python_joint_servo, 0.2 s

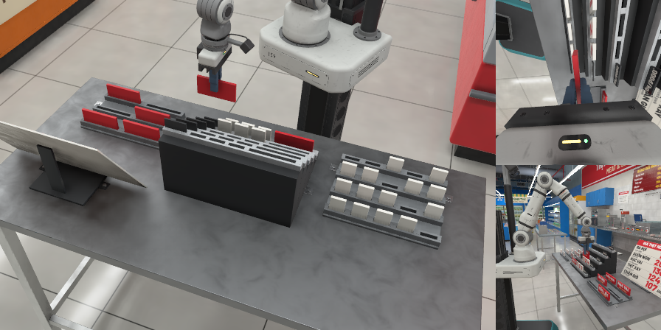R joints -3 20 120 -1 39 74, 499 18 174, 1 -1 -100, 94 34 0, 7. Torso joints 533. Base. Camera 1303 768 957, -56 -44 -70, -64 77 3
arm.servo_j([-0.046, 0.350, 2.098, -0.018, 0.688, 1.284])
arm.gripper.move(0.007)
torso.move(0.533)
base.move(0.000, 0.000, 0.000)

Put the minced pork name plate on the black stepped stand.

arm.servo_j([-0.167, 0.338, 2.105, -0.008, 0.696, 1.398])
arm.gripper.move(0.000)
